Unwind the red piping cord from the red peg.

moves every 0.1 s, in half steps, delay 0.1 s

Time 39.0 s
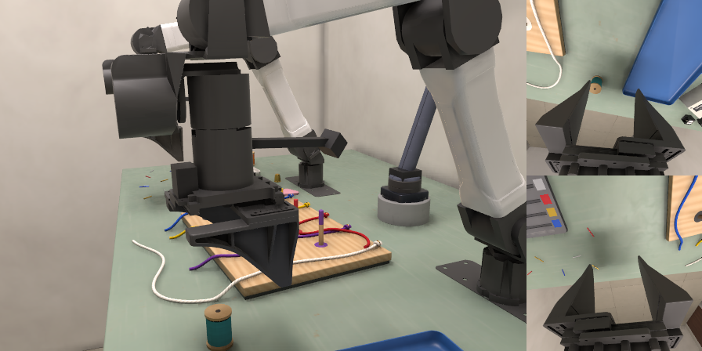C514 R449548496503600501535500406075 L500550357502600501535500406075

hold
L506496510500506500500
L516490528500516500500
L532484552501536502500
L544476573500558503494
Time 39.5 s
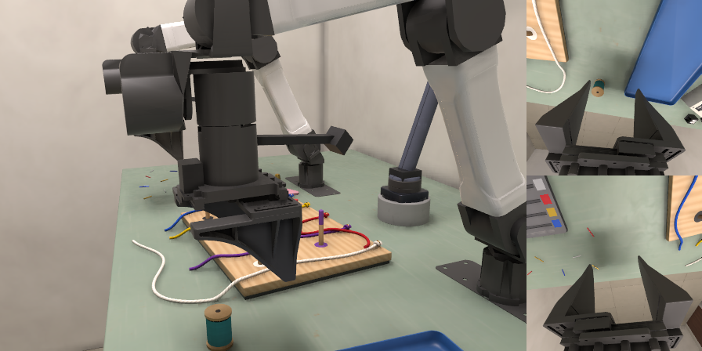C514 R449548496503600501535500406075 L503549360503600501528501404075

L549476582500572503500
L549480584500580503488
L547490578500584503500
L547496576500586503487
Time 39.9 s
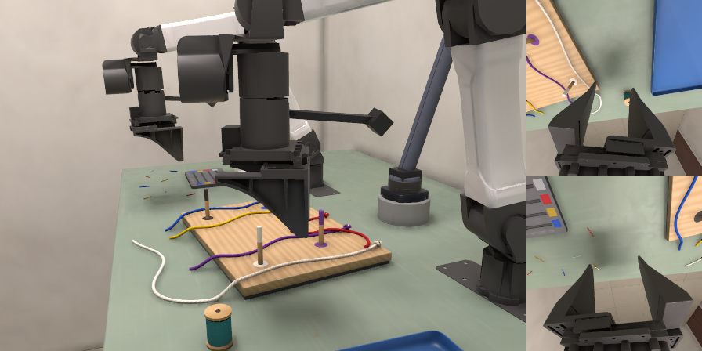C514 R449548496503600501535500406075 L512545376501600501478501402057

L547500573498586501500
L545498570498584501488
L546500571498586501500
L546502571498584501495
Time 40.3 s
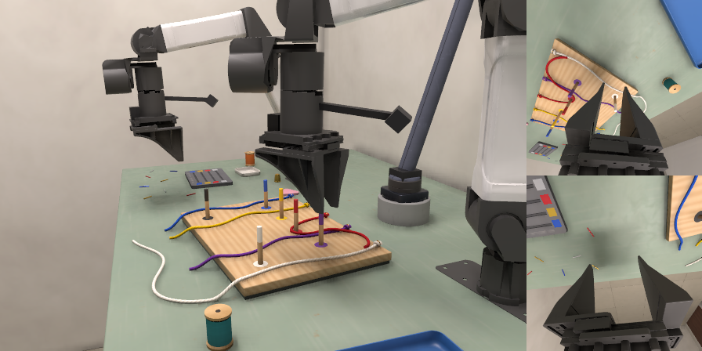C514 R449548496503600501535500406075 L521545391500600501427500432032

L549512574499584498500
L548522577499584498500
L547534573498578501500
L545540567498566501500
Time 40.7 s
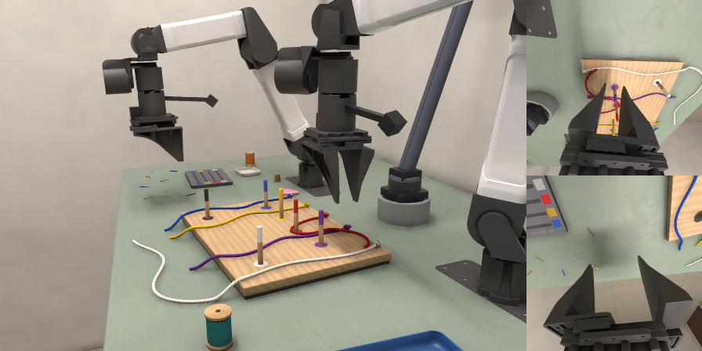C514 R449548496503600501535500406075 L531549408500600500400500490027

L536540554498546501500
L523534536500524500500
L513526521
L508518512
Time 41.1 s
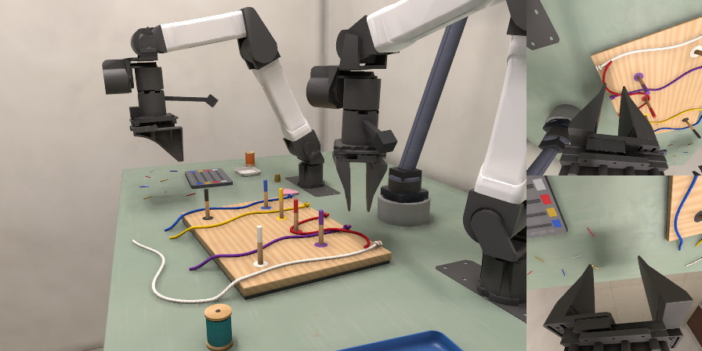C514 R449548496503600501535500406075 L536555417500600501401500512027

L504510505
hold
hold
L503506500
L511526501499502496500
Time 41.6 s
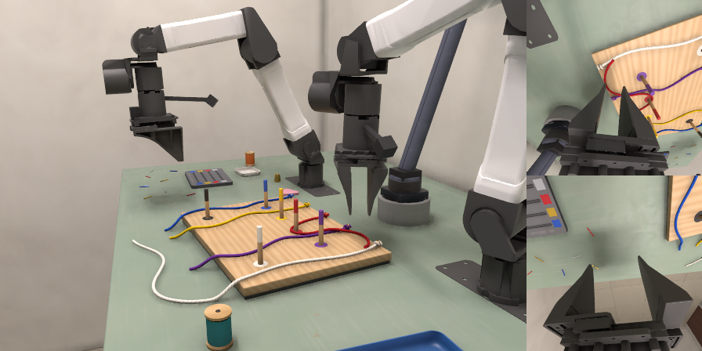C514 R449548496503600501535500406075 L537556418500600501401500512027

L521546500499502490500
L520554499499502490500
L514548498
L508538501
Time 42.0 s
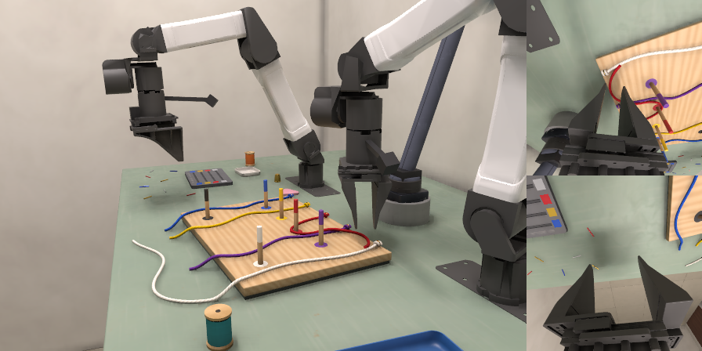C514 R449548496503600501535500406075 L540565417505600500401505513027

L506528500502500499500
L503520500
L503514500
L503510500499500498473
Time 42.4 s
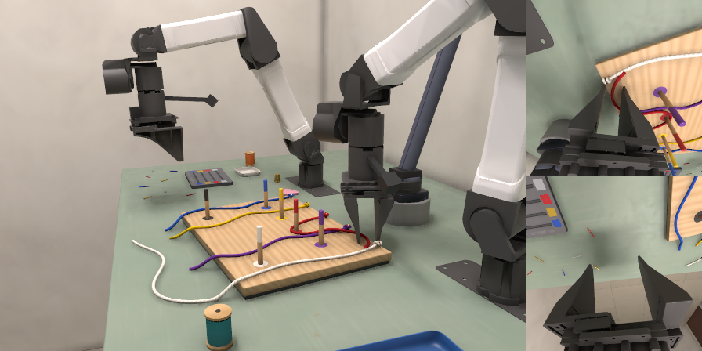C514 R449548496503600501535500406075 L541569418505600501401505513027

hold
hold
hold
hold
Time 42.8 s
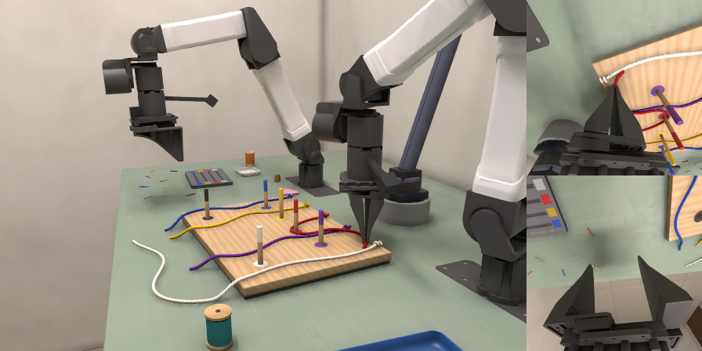C514 R449548496503600501535500406075 L540569418503600501401503513002

hold
L506488500499500496500
L501462504497500497500
L485430513498502501500
L469408522501506507500
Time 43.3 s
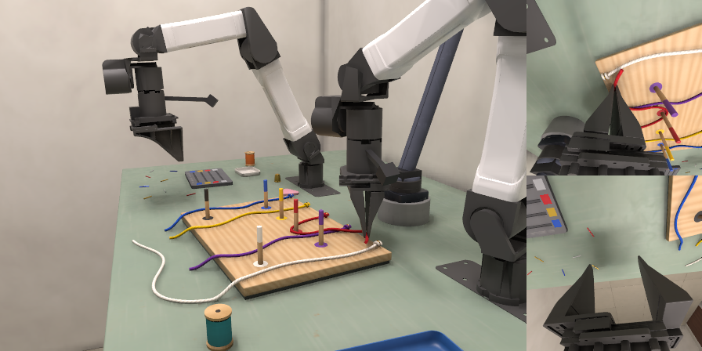C514 R449548496503600501535500406075 L540564418505600499401505513002

L450400525501510507500
L442406524500512506500
L446424520498512501500
L455440515497508500500
